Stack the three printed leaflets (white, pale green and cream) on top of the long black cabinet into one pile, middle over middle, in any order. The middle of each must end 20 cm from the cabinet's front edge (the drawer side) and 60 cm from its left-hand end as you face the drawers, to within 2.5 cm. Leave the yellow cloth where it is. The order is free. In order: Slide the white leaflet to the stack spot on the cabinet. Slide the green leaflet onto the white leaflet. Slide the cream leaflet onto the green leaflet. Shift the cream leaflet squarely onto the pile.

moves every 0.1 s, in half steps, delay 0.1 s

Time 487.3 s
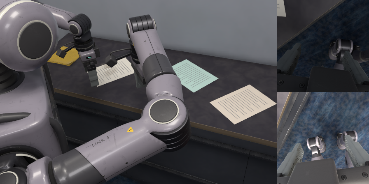C539 R493645423500600500536501407094e505603352 L441669485500600501536501407094e375604513

hold
L501500502
L503500508502498499500
L507498518500494497500
L508498529502490496500e487520500
L511498540503488495500e489520499
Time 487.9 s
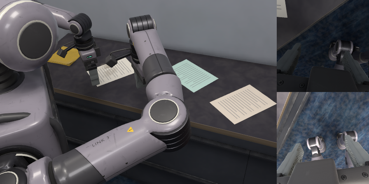C539 R493645423500600500536501407094e505603352 L442669487501600501537501407094e374606513

L515498547502486493500e486526498
L517498553502486493500e487536500
L519500556502484493500e494544502
Re502502499 L519504556501484494500e498550501
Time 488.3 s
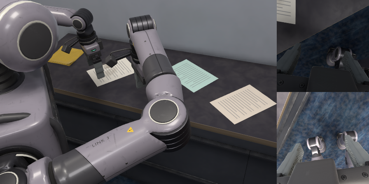C539 R493645423500600500536501407094e505603352 L445668497505600503547500412094e371612512

L521508555499486496500e504550502
L523510551500486497500e514550502
L526512543502488499500e522548503
L529514536500492500500e530546502
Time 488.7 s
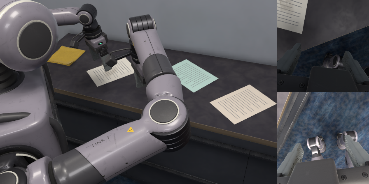C539 R493645423500600500536501407094e505604352 L449669509509600503557498418094e373623513

L532512531500496500500e537542501
L533510525501498502500e540534502
L533506519501498502500e542526502
L531502514501498502500e540518502
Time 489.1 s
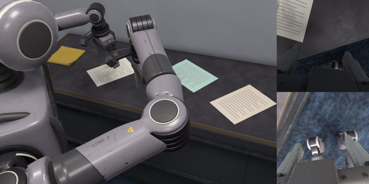C539 R493645423500600500536501407094e505604352 L455672516508600503561498421094e381632513

L526500510502500503500e534510501
L522500508e530510499
L517500505501502502500e523506500
L510500503
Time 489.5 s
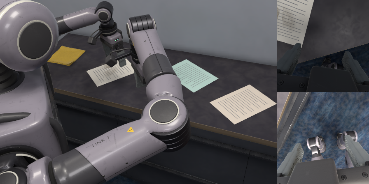C539 R493645423500600500536501407094e505604352 L461673519506600503561499421094e388635513

hold
L500500500
hold
hold
R500500490 L495504522502492499460
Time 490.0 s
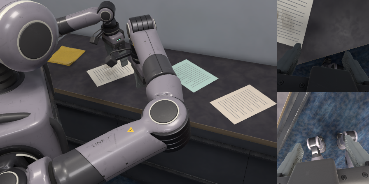C539 R493645423500600500536501407094e505604352 L462673519505600504560500420094e390636513

R500500477 L488508546503484498460
R497500461 L483512565503476498460
R497500448 L480514577505472496500
R497500438 L478514584505470496460
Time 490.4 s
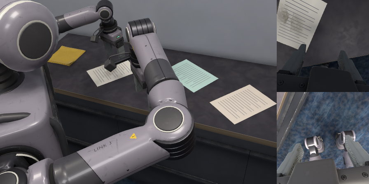C539 R493645417500600501536501407094e507604348 L459675530506600506571500429058e387634514

R496500434e513488436 L478514584506470495461
R497500436e507476435 L480512580506472495500
R498500443e505484442 L482510571505476496500
R498500456 L487508554504480499500
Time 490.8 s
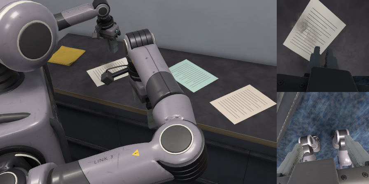C539 R492645403500600501536501407094e509602334 L454678547507599511584500446015e384633514

R498500471 L491506537504486499500
R497500487 L495504519
R499500496
hold
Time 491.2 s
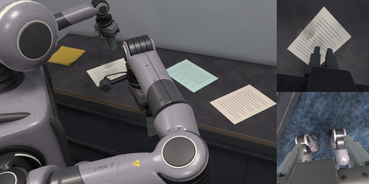C539 R492645397500600501536501407094e510602328 L452679554507599514589500454015e385633514

L500500500
hold
R500508500e500508500 L500508500e500506500
R500522500e500522500 L500522500e500520500
R500538500e500536500 L500538500e500534500
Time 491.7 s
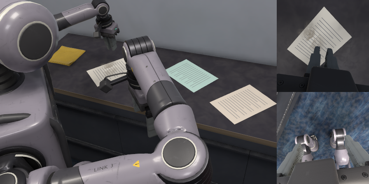C539 R492647397500600500536501407094e510602328 L452680554507599514588500453015e385633514

R500548500e500544500 L500550500e500542500
R500552500e502548499 L500552500e500544500
R501546502e500544500 L500544500e500542500
R500542500e500542500 L500540500e500542500
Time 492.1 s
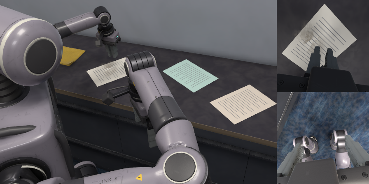C539 R492657397500600500536501407094e510611328 L452690554507599514588500453015e385642514

R500540500e500542500 L500542500e500542500
R500540500e500542500 L500542500e500542500
R500540500e500540500 L500540500e500542500
R500540500e500540500 L500538500e500540500
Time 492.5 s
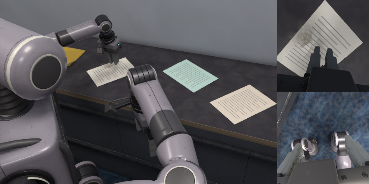C539 R492666397500600500536501407094e510620328 L452700554507599514588500453015e385651514

R500534500e500536500 L500534500e500538500
R500520500e498526501 L500520500e501530502
hold
hold
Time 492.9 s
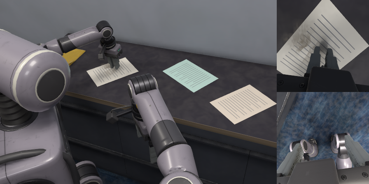C539 R492672397500600500536501407094e510628328 L452705554507599514588500453015e385659514

hold
hold
hold
L500506500
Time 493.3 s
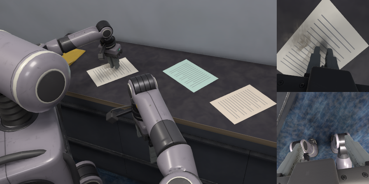C539 R492672397500600500536501407094e510628328 L452705554507599514588500453015e385659514

L500516500
L500522500
L499524498
L499520498
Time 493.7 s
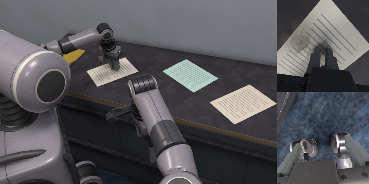C539 R492672397500600500536501407094e510628328 L452708554507599514588500453015e385660514

L500518500
L500516500498500501500
hold
R501500502 L500514500
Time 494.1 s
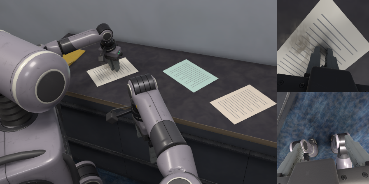C539 R492672397500600501536501407094e510628328 L452709554508599514589500454015e385660513

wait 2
L509514485500506500500
L518514471500516500500
L528514455498524501500
L534514447498528501500
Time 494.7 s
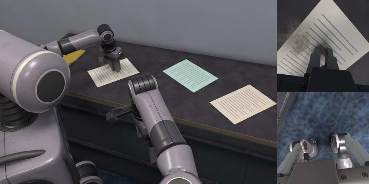C539 R492672397500600501536501407094e510628328 L454709552508599514586500449015e385660513

L536514443498530501500
L536514443498530501500
L532514447498528501500
L528512452498526501500
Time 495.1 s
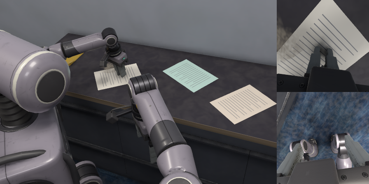C539 R492672397500600501536501407094e510628328 L461709541511599512574500432015e388663513

L523512461498520501500
L518512471499514498500
L509512483
L502512493498502501500
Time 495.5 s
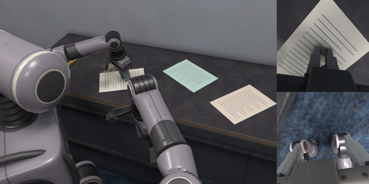C539 R492672397500600501536501407094e510628328 L466709534513599510563500422015e390665513

hold
hold
L500494497
L505476496
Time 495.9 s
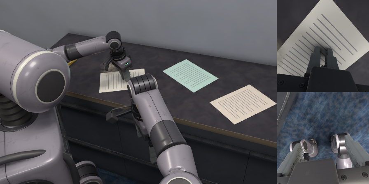C539 R492672397500600501536501407094e510628328 L466709533512599510562500422015e390665513

L525464506503500498500
L548468513505500493500
L576474519507500492500
L594474522508500491500
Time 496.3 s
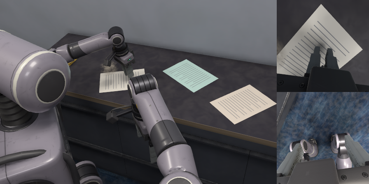C539 R492672397500600500536501407094e510628328 L472703534514598511562500422015e396665512

L603482523510500490500
L605488526510498490500
L605496526510498490500
L605500526511500488500
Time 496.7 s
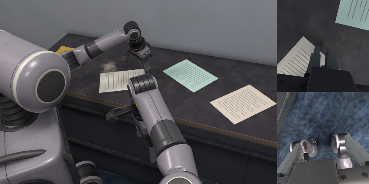C539 R492672397500600500536500407094e510628328 L493700539520597516563500422015e416666508

L596508524511500488500
L583514521510500490500
L561518518507500492500
L541520513505500493500
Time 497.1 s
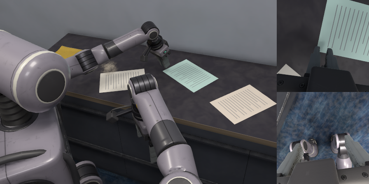C539 R492672397500600500536500407094e510628328 L513702544527594522563500422015e435662500

L519514508
hold
hold
hold
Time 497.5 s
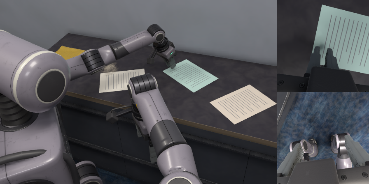C539 R492672397500600500536500407094e510628328 L518705545529593523563500422015e440660496

L500502500
hold
hold
L503500500
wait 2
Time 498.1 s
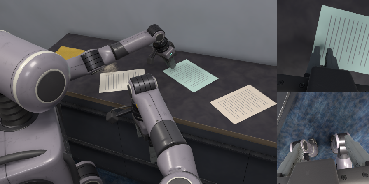C539 R492672397500600500536501407094e510628328 L518706545529593524563500422015e441660496

hold
L500504497
L503510490500500503500
L504514489498500504500
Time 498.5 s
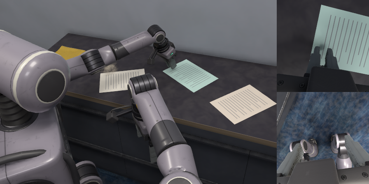C539 R492672397500600500536501407094e510628328 L519706545529593524563500422015e441660496

L502514493
L499512498
L500512500
L500508500
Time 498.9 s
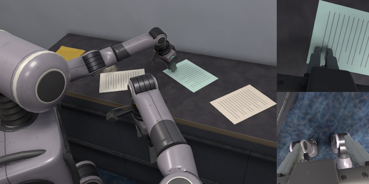C539 R492672397500600500536501407094e510628328 L519709544528593523563500422015e442660495

hold
L500500500
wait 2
L500502500
L500506500
L500510500
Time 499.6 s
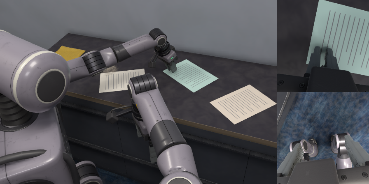C539 R492672397500600500536501407094e510628328 L519710544528593523563500422015e442661495

L500510500
L500512500
L500514500
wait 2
L491514479497492502500
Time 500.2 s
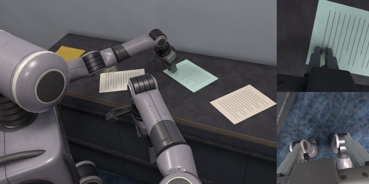C539 R492672397500600501536501407094e510628328 L519710544528593523563500422015e442661494

L481516457495482504500
L469516438492476506500
L461518429489472509500
L459518423487468510500
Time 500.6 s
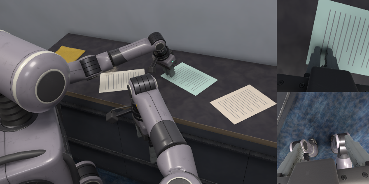C539 R492672397500600501536501407094e510628328 L515710534523594523573499431015e437667497

L459516420487468510500
L461516419487468510500
L462514420487468510500
L467514427488470507500
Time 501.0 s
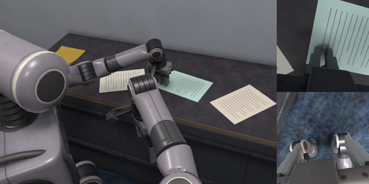C539 R492672397500600501536501407094e510628328 L508710518513597520587499450015e432673497

L473512434489474506500
L478512446491478505500
L483512460492484503500e496510495
L491512479
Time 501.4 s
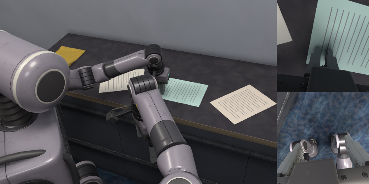C539 R492672397500600500536501407094e510628328 L503710505506598516594499467015e432677495

L495512491497498502500
hold
hold
L499494498
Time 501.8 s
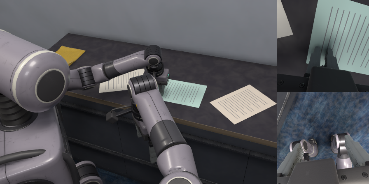C539 R492672397500600500536501407094e510628328 L502710504506599515595499469015e431677495

L499478498498500501540
L503472500500508500540
L506478501500518500540
L511484501501528502540
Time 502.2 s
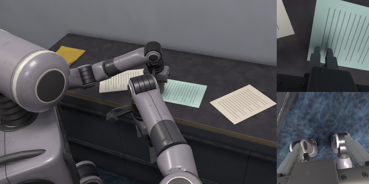C539 R492672397500600500536501407094e510628328 L503706504506599514593500464015e432676495

L514486502501534502540
L514488499500536500540
L516490500500536500535
L516490500500538500500
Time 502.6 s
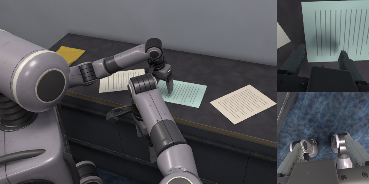C539 R492672397500600500536501407094e510628328 L505703504509599512582500442089e433673496

L516492500500538500500
L513496500500536500500
L513496500501536502500
L516496500501536502500
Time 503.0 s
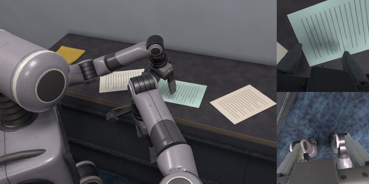C539 R492672397500600500536501407094e510628328 L509702504512599509562500422090e434671497

L517498499500536500500
L516500500500536500500
L514500502500536500500
L514500502502536499500
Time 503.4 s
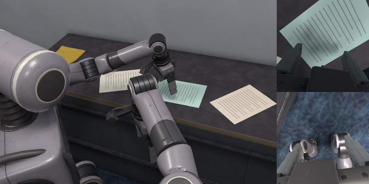C539 R492672397500600500536501407094e510628328 L512701504514599505538500408090e436669496

L514502502502536499500
L514504499501536502500
L514504499501536502500
L516504500500536500500
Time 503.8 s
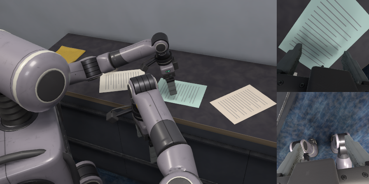C539 R492672397500600500536501407094e510628328 L515702504515599502512500401090e438667496

L516506500500536500500
L516510500501538502500
L514512502501536502500
L514514502500534500500
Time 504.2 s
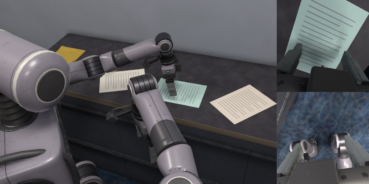C539 R492672397500600500536501407094e510628328 L519704504515599497483500401090e441665494

L511516501500530500500
L510516500502522499500
L507514499502516499500
L504510502
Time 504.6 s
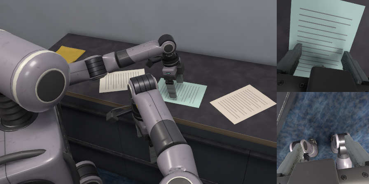C539 R492672397500600500536501407094e510628328 L521707504515599494464500407090e444664492

hold
L500500500500500500500
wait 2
L499508498
L498516497500500503500
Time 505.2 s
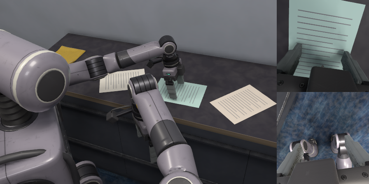C539 R492672397500600500536501407094e510628328 L521708504515599494462500408090e444664491

L499518498
L499516498
L500518500
L500518500500500500495
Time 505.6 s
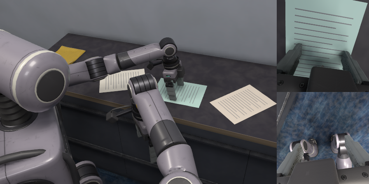C539 R492672397500600501536501407094e510628328 L521710504514599493462499408090e444665491

L496518501
L494518502
L494518502503500500504
hold
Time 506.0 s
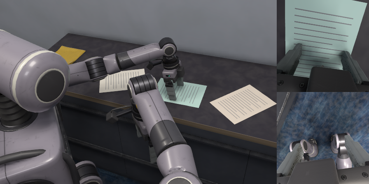C539 R492672397500600501536501407094e510628328 L521710503514599492462498408084e444665491

hold
hold
hold
L491516507501500502496
L486516511500500503500
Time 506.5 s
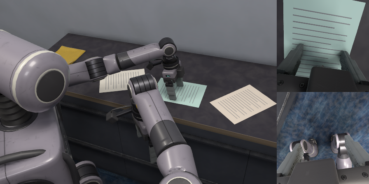C539 R492672397500600501536501407094e510628328 L521710503514599492462498408084e444665491

L484516512
L485516510
L483518508
L482518509
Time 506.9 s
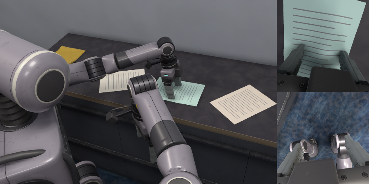C539 R492672397500600501536501407094e510628328 L519710505514599492462498408080e442666493

L470518514
L461518518500500503510
L458518518
L460518517500498503500
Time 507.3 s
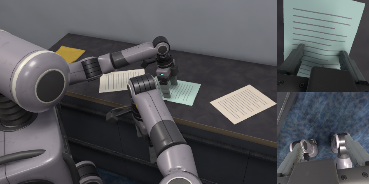C539 R492672397500600501536501407094e510628328 L514710507514599492461498408080e437667496

L459518520500496503500
L462518526500490503500
L463518540500480503500
L465518559500472503500
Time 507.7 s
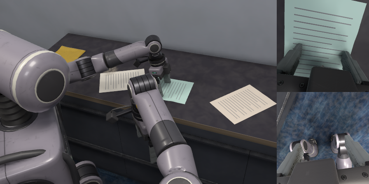C539 R492672397500600501536501407094e510628328 L507710511515599492465498406089e430669500

L468518569500466503500
L472518568500464503500
L476518560500466503500
L478518553500470503500
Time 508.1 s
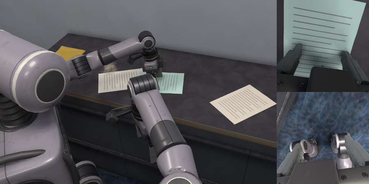C539 R492672397500600501536501407094e510628328 L501710523516599496487498401089e426669503

L484518538500476503500
L488518527500482500500
L492518516500490500500
hold
